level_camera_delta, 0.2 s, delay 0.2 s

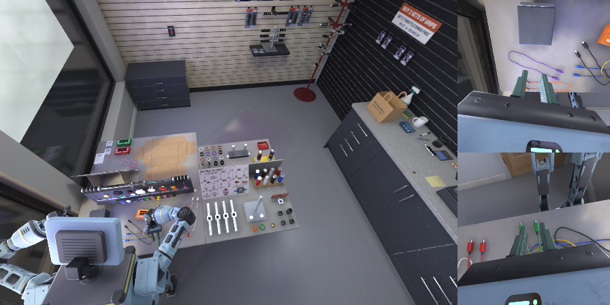R -486 1549 276, 12 79 -61, -98 -1 -20, 26. L -982 1396 334, 0 100 8, 100 0 -3, 26. Base. Camera 1642, 3 82 57, 100 -3 0

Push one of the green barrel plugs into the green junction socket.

R500518498500500500500 L500500500
